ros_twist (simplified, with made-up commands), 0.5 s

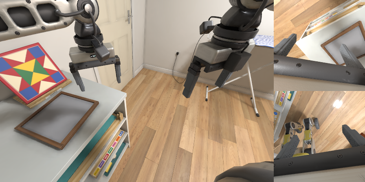R 276 -295 1059, 0 0 -100, 0 -100 0, 110. L 447 -28 1027, 0 0 -100, 0 100 0, 110. Base. Head -21 42. Camera 119 -30 1262, 69 -27 -67, -36 -93 0

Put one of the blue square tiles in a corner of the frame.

right_twist: {linear: {x: -0.001, y: -0.001, z: -0.001}, angular: {x: 0.00, y: 0.00, z: 0.00}}
right_gripper: {position: 0.110}
left_twist: {linear: {x: 0.000, y: -0.001, z: 0.000}, angular: {x: 0.00, y: 0.00, z: 0.00}}
left_gripper: {position: 0.110}
cmd_vel: {linear: {x: 0.105, y: 0.009}, angular: {z: 0.321}}
head: {pan: 0.00, tilt: 0.00}
